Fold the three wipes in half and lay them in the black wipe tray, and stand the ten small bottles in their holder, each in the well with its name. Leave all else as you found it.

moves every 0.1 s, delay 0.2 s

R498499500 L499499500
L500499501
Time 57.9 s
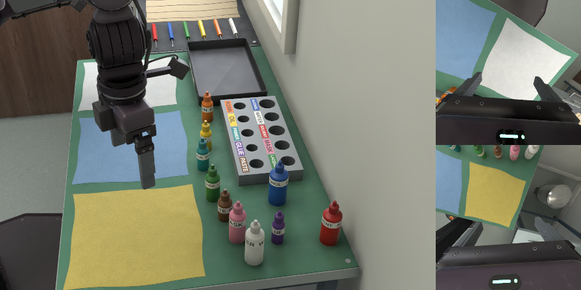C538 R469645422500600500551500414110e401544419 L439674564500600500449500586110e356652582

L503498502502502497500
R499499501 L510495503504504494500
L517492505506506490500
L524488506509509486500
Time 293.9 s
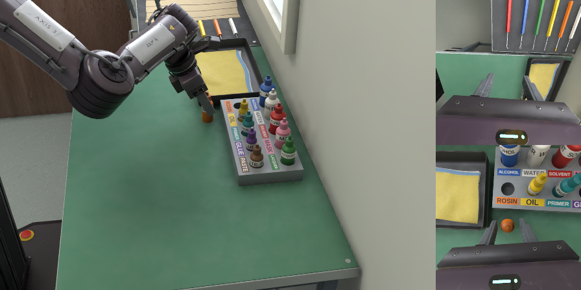C538 R496695535541591511528499404046e453626450 L451669613520598502597479515060e378579651

hold
hold
hold
R499499499500500500496
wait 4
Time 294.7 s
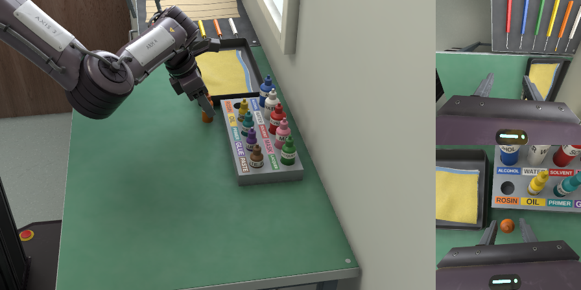C538 R496696535541591511528499404046e452626450 L451669613520598502597479515060e378579651

R499499499501500500496
hold
R499499499500500500496
hold
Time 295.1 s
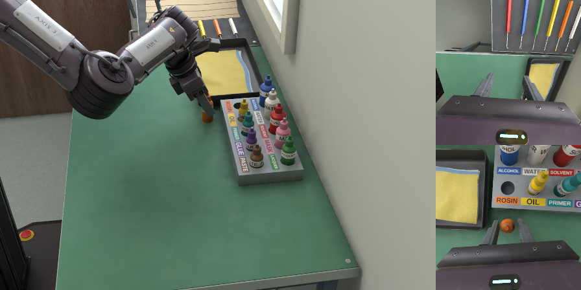C538 R496696535541591512528500404038e452626450 L451669613520598502597479515060e378579651

R499499500500500500496
hold
R499500499500500500496
hold
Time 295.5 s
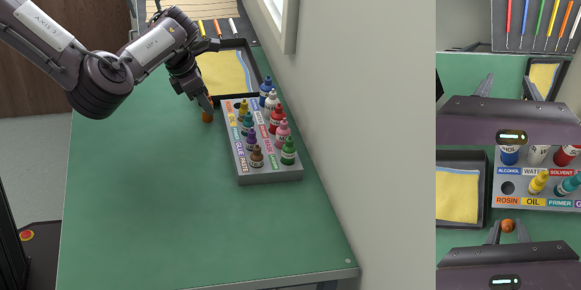C538 R496696535540591512528500404030e452626450 L451669613520598502597479515060e378579651

R499500498500500500496
hold
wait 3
R500495499
R500490499
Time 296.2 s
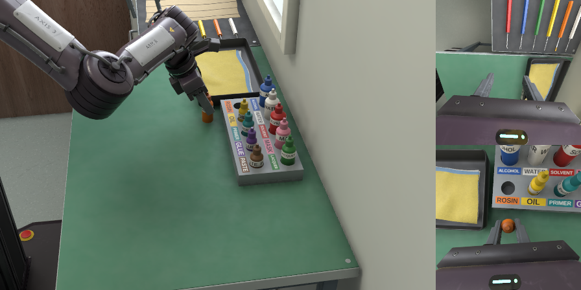C538 R496695535541591512528500404027e452626450 L451669613520598502597479515060e378579651

R499486500
R499484499e504496503
R499482499
R501480499
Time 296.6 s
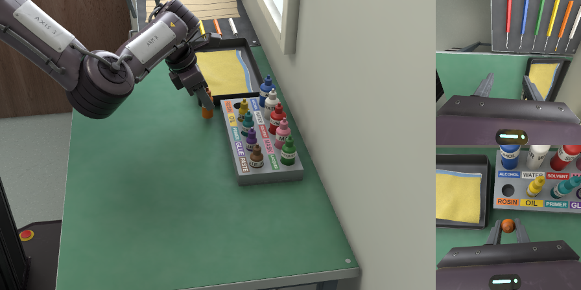C538 R496691535540591512528500404027e453626450 L451669613520598502597479515060e378579651

R507482501
R514484502
R519488503
R522492503
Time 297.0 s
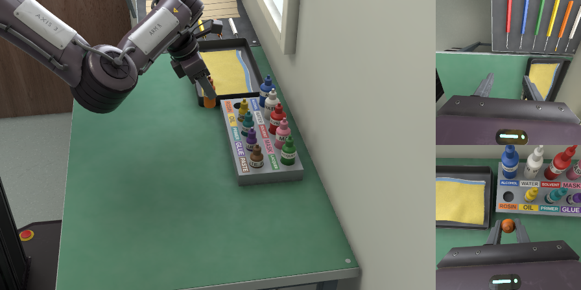C538 R499683535540591512528500404027e455623453 L451669613521598502597479515060e378579651

R521496504
R520498503
R518500503
R515501503
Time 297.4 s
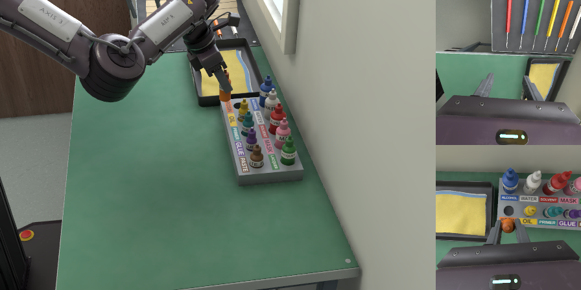C538 R508681537540591511528500404027e457621456 L451669613520598502597479515060e378579651

R511503501
R508506500
R505507500
R502507500
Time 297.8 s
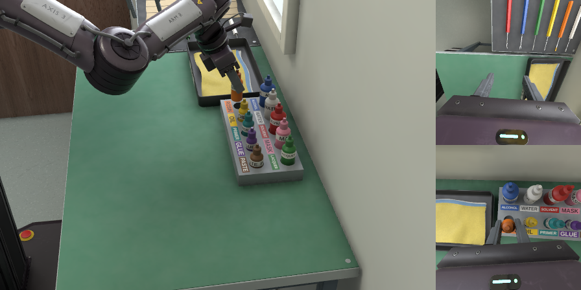C538 R514683539540591511528500404027e459619459 L451669613520598502597479515060e378579651

R500506499
R500503499
R500501499
hold
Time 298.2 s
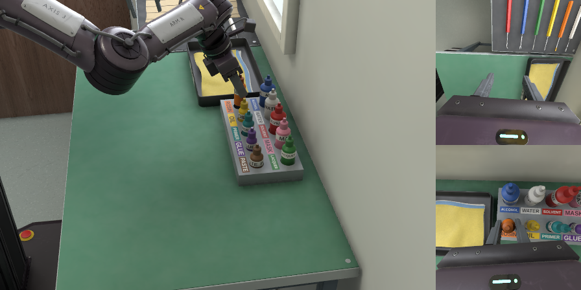C538 R516686539540591512528500404027e459620459 L451669613520598502597479515060e378579651

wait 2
R498500499
R498502500
R499502499
R499502499
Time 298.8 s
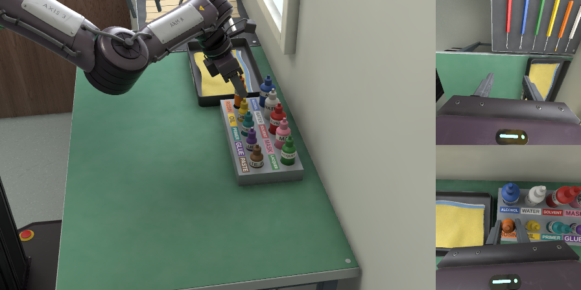C538 R516686539540591512528500404027e458620459 L451669613520598502597479515060e378579651

R499503499
R499504499
R499504499
R499504499
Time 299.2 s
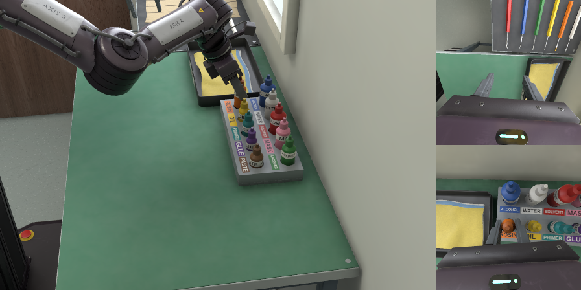C538 R516688539540591512528500404027e458620460 L451669613520598502597479515060e378579651

R499504499
R499504499
R499504499
R499504499
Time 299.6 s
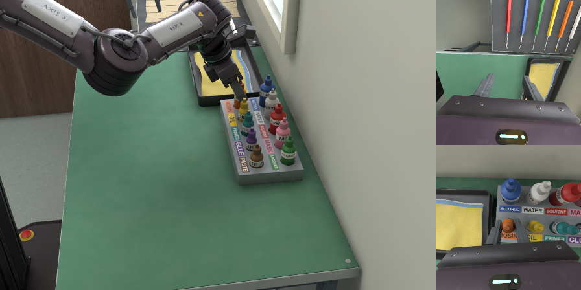C538 R516690539540591512528500404027e458621460 L451669613520598502597479515060e378579651

R499505498e502498501
R499505498
R500503499
R499503500
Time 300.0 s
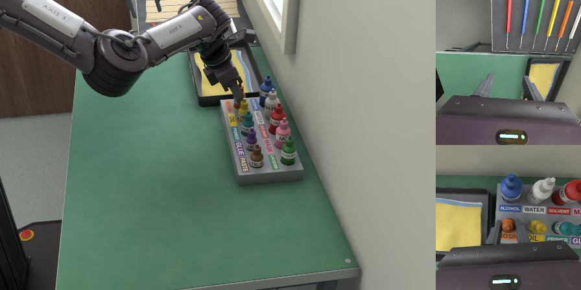C538 R516693539541591511528500404027e458620460 L451670613520598502597479515060e378579651

R498502499
hold
hold
R500499499500500500500
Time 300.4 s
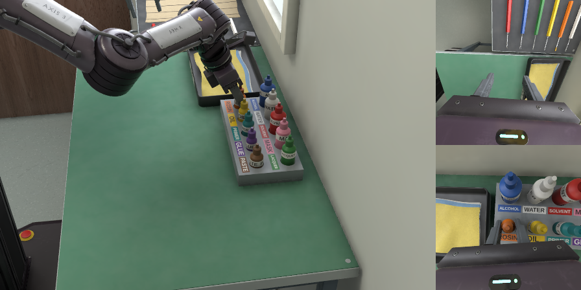C538 R516693539541591511528500404027e458621460 L451669613521598502597479515060e378579651

hold
hold
hold
R499500499500500500510
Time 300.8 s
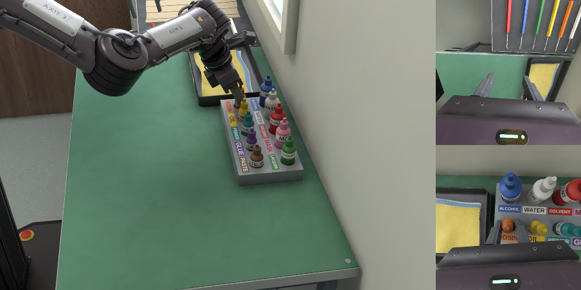C538 R516693539541591511528500404027e458621460 L451669613520598502597479515060e378579651

hold
hold
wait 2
R499499499
hold
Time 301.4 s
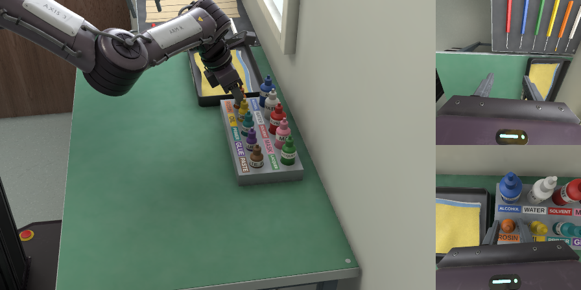C538 R516694539541591511528499404037e458621460 L451669613520598502597479515060e378579651

hold
R497497499
R496494498
R495491498
R495488498
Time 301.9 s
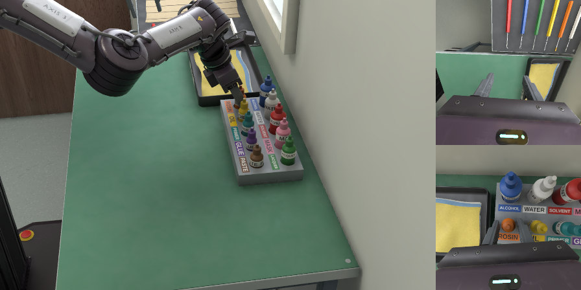C538 R515693539541591511528499404037e458621460 L451669613520598502597479515060e378579651

R495485498
R494484497
R494483497
R493484497
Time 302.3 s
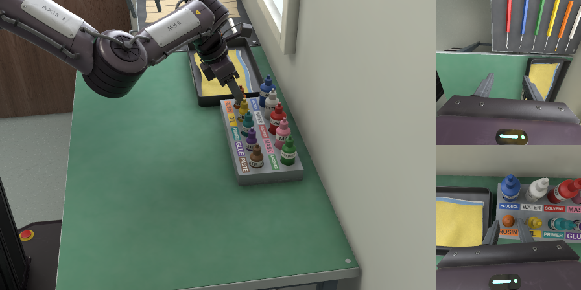C538 R513688539541591511528500404037e458621458 L451669613520598502597479515060e378579651

R489486494
R484488490
R481488486
R479489484e497500485
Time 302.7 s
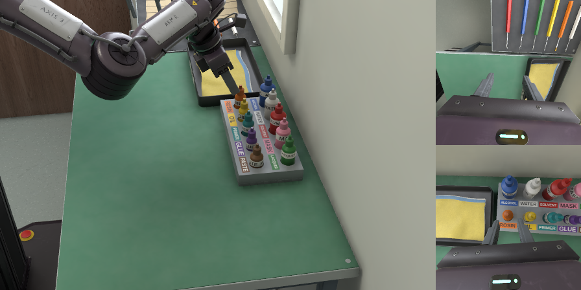C538 R509681536541591511528500404037e457621455 L451670613520598502597479515060e378579651

R478489481e499496482
R480489480500500500500e501492481
R487494486e502492488
hold
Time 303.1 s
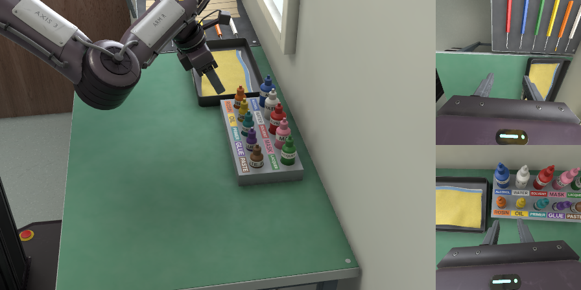C538 R500676528541590512528500404037e456620447 L451669613521598502597479515060e378579651

hold
R499499500
hold
R497498497500500500540 L499499499500500500540
